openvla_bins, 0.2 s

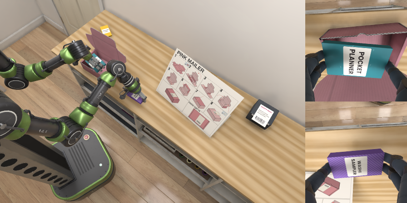R -87 -33 1138, 9 36 93, -81 -52 28, 90, tips 0 -53 145, 12 54 146, -12 54 147. L -336 -232 1233, 27 25 93, -68 -63 37, 110, tips 0 63 146, 12 -64 147, -12 -63 147. Base. Camera 1117, 0 -47 -88

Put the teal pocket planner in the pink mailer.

128 128 128 128 128 128 151 128 128 128 128 128 128 128 128 128 128 128 128 128 128 128 192 128 128 128 128 128 128 128 128 128 124 136 130
